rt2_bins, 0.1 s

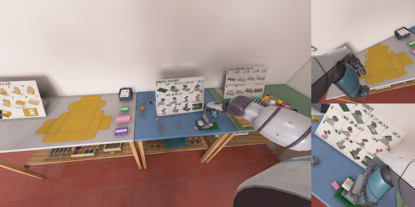R 518 -546 104, 0 1 -100, 100 -10 0, 36, tips 21 20 153, 21 97 154, 9 56 79. L 589 478 394, 1 0 -100, -100 0 -1, 36, tips 21 -30 154, 30 -86 154, 5 -87 154. Base. Camera 170 -27 710, 69 -23 -69, -32 -95 0

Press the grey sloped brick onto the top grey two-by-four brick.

0 128 127 126 128 127 119 209 128 128 128 128 128 128 128 128 128 128 128 128 128 128 128 179 128 128 128 128 128 128 128 128 128 128 128 128
